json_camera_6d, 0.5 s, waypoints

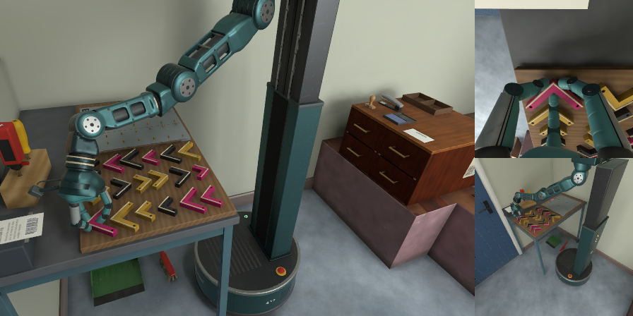R -366 157 795, -6 83 55, 11 -54 83, 19, tips 0 -18 153, 15 9 153, -16 9 154. Base. Camera 1487, 6 -83 -55
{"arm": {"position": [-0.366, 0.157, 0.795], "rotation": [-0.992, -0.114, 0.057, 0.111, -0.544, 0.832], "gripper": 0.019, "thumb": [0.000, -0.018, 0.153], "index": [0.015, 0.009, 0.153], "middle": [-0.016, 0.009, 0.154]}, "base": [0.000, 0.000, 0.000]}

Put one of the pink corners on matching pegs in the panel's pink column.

{"arm": {"position": [-0.366, 0.156, 0.793], "rotation": [-0.992, -0.114, 0.057, 0.110, -0.544, 0.832], "gripper": 0.001, "thumb": [0.000, -0.005, 0.146], "index": [-0.003, -0.001, 0.142], "middle": [0.004, -0.002, 0.141]}, "base": [0.000, 0.000, 0.000]}
